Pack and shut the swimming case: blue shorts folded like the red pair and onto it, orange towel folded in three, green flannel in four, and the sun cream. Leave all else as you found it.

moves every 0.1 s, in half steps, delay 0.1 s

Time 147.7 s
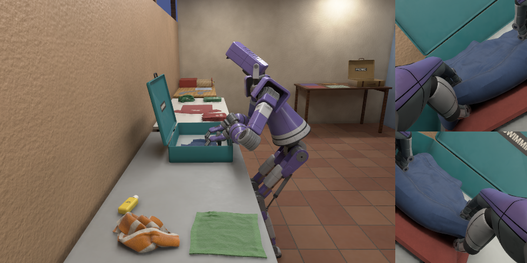C516 R521659729473596497404473491032t510522623i520569624m504568625r487569621e605638789 L520659685473596503596527491030t515475624i521430624m504430625r488432622e566615606

R504498500500500496500t504498501i501504501m500505500r500505500 L506500501499500497500t500504500i500497501m500496500r500495500
R504500500500500496500 L506500501498500495500t500504500i500498501m500497500r500496500
R504498500502500496500t501496500i500504500m500505500r500505500 L506498501t500506500i500496500m500495500r500495500
R506498501503500495500t500498500i500502500m500502500r500502500 L504498500500500496500t500503500i500498500m500498500r500497500
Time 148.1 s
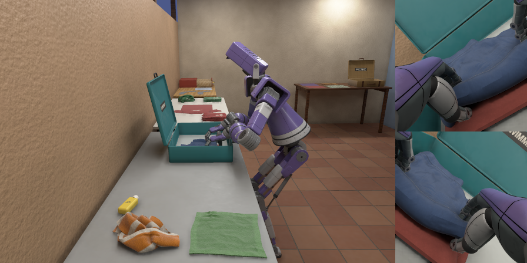C516 R523658729477597497403477491040t515519625i521575625m504574625r487575621e604638789 L522659685477597502597523491041t515481624i521425625m504425625r488425622e566615606

R509498500501500494500t500494500i500505500m500506500r500506500 L506498501499500493500t500505500i500495500m500495500r500495500
R509496500500500491500t500498500i500501500m500502500r500502500 L508496502500500491500t500502500i500498500m500498500r500497500
R508494502501500489500t500495500i500505500m500505500r500505500 L508494502499500488500t500505500i500496500m500495500r500495500
R507492499502500487500t500498500i500502500m500501500r500502500 L507492499499500488500t500502500i500498500m500498500r500498500
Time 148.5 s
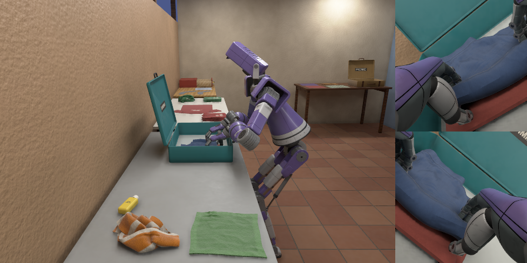C516 R524658729481598498402481491049t515515625i521579625m504579625r487579621e603638789 L523658685481598502598519491049t515485624i521420625m504421625r488420622e565615606

R507492499502500487500t500495500i500505500m500504500r500505500 L507490499499500488500t500505500i500496500m500496500r500496500
R504490500502500487500i500503500 L507492499499500488500
L504494502500500491500
hold
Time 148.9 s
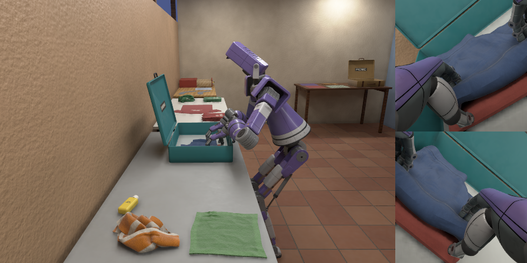C516 R526656729491600499401491490058t515510625i521584625m504583625r487584621e599639787 L525656685491600501599509491059t515490624i521416625m504416625r488416622e563613606

hold
hold
R503502499501500494500t500503500i500498500m500499500r500495500 L501502498498500495500t501498500i500502500m500502500r500502500
R504504500502500487500t501510499i500495500m500497499r500493500 L503504499499500488500t501497500i500503500m500503500r500503500
R506504501501500485500t500502500i500499500m500499500r500496500e479498497 L506504501498500486500t501494500m500501500r500506500e487492503
